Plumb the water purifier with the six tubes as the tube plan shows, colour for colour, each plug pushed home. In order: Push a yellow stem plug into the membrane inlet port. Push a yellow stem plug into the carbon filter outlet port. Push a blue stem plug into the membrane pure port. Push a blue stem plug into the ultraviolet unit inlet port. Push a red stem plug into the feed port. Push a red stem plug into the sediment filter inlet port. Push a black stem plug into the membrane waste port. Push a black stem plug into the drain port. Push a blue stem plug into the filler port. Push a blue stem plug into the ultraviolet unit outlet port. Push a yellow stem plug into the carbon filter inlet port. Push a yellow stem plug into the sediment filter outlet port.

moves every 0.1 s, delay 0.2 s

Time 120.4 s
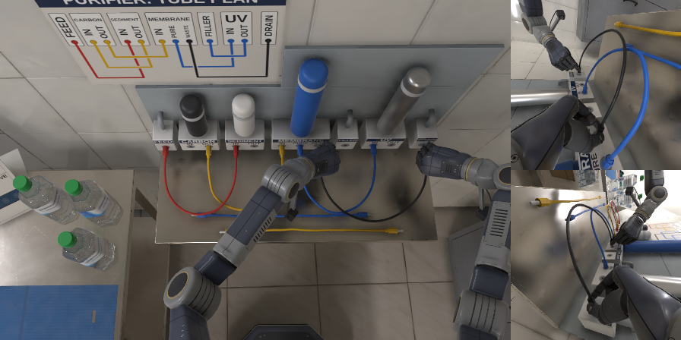C571 R610775357497574568400500497002t515534625i516557626m507545562r490543556l478542551e614740255 L541776357499574567400500498002t514465625i516442626m507455562r490457556l478458551e467740265

R499499504t504535483i506465480 L498499504t505463482i505537479
R500498508t504536482i507465479 L498499508t506463481i507537478
R500498511 L497499511
R500499513 L497500513
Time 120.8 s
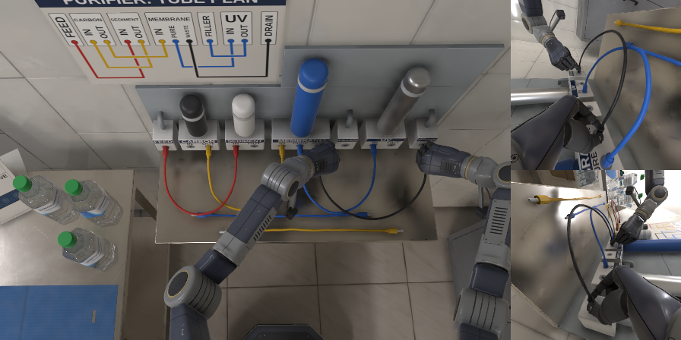C571 R610775358498574567400500497001t515535624i517557626m507545562r490543556l478542551e614740255 L541776358498574567400500498001t513464625i517443626m507455562r490457556l478458551e468740265

R501499514 L496500515i507537479
R502499514 L496500514
L495500512
hold
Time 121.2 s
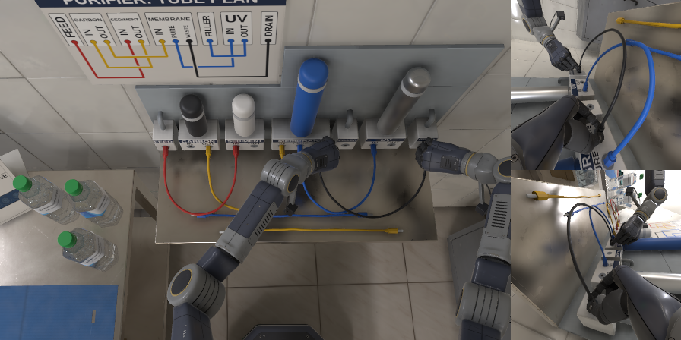C571 R610775360497574567400499496001t517536624i516557626m507545562r490543556l478542551e613736259 L541776360499574567400500498000t514464624i517443626m507455562r490457556l478458551e470738267

hold
R501499506 L497500506
R500499501t502527488i505472486 L498500501t504471488i505529486
R499499499t500510497i501490497 L499500499t501490497i501511496
R499499497t500499500i500501500 L499500497t501501500i500499500
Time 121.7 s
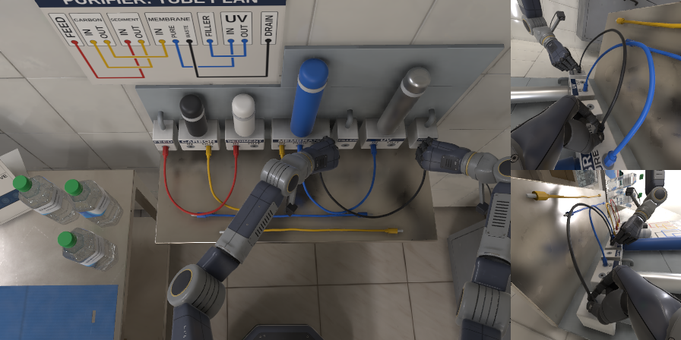C571 R610775360497574567400499496001t517536624i516558626m507545562r490543556l478542551e613736259 L541776360499574567400500498000t514464624i517443626m507455562r490457556l478458551e469738267

Rt500498500i500502500 Lt501502500i500498500
Rt501498500i500503500 Lt501503500i500497500
Rt501497500i500504500 Lt501504500i500497500
R499497497t499495500i499506500m500499505r500498504l501498502 L499497497t501506500i499493499m500501505r500501504l500502503
